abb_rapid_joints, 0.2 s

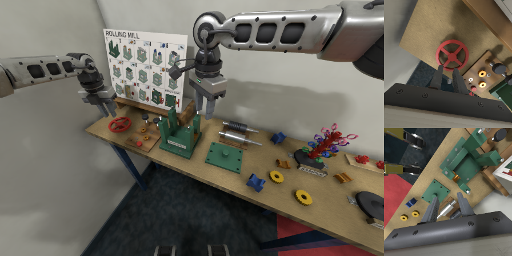R joints 109 19 -100 87 -72 87 -53, 457 -43 1041, 0 0 -100, 87 50 1, 44. L joints 100 38 -116 52 -71 79 10, 575 357 941, 0 -1 -100, 0 -100 1, 24. Torso joints 414. Base. Camera 122 -1 1291, 72 -1 -70, -1 -100 0
T_ROB_R: MoveAbsJ [108.8,19.1,-99.9,87.5,-72.3,87.1,-53.2], vmax, fine, tool0;
T_ROB_R: g_MoveTo 43.6;
T_ROB_L: MoveAbsJ [99.6,38.1,-116.5,52.4,-70.9,78.8,10.5], vmax, fine, tool0;
T_ROB_L: g_MoveTo 23.7;
Set_torso [414.1];
Set_base [0.0,0.0,0.0];

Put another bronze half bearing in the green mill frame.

T_ROB_R: MoveAbsJ [112.4,30.3,-103.7,97.5,-71.1,85.5,-31.4], vmax, fine, tool0;
T_ROB_L: MoveAbsJ [99.5,38.1,-116.5,52.5,-70.9,78.7,10.5], vmax, fine, tool0;
Set_torso [415.4];
Set_base [-0.3,-0.1,0.0];
